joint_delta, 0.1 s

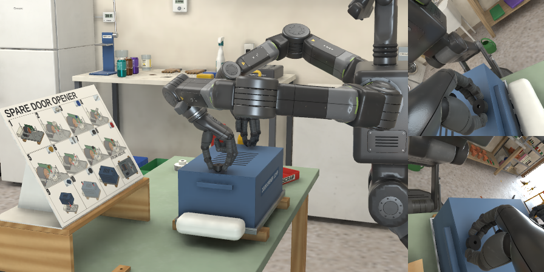R joints 118 29 -124 93 -28 68 86, 397 -83 202, 0 0 -100, -67 74 0, 22, tips 15 28 125, 24 65 126, 6 65 126, -10 40 66, -21 39 60. L joints 102 38 -102 81 129 -108 -126, 421 216 202, 0 -1 -100, 99 15 0, 21, tips 15 -27 125, 24 -64 126, 6 -63 126, -10 -40 66, -21 -39 60. Torso joints 297. Base. Camera 59 1720 630, 25 -94 -22, -97 -26 0

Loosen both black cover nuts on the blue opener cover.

R492488510483493533461485t501504498i500495498m500496498l500500499 L502510495500514520542485t502484495i498506497m500504497r500500498l500500497 B500500500
